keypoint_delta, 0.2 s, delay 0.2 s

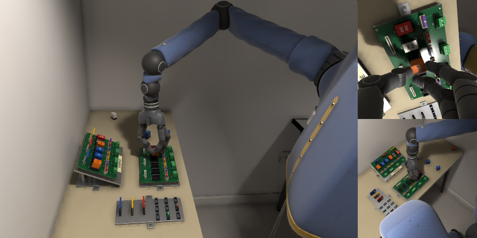R -57 666 967, 9 98 -16, 97 -13 -23, 9, tips 0 -19 176, 15 23 178, -15 0 174. Base. Camera 748, 3 47 88, 100 -7 0

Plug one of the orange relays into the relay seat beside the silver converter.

R499506499510499498493501502t500510496i500483494m500500500 B500500500
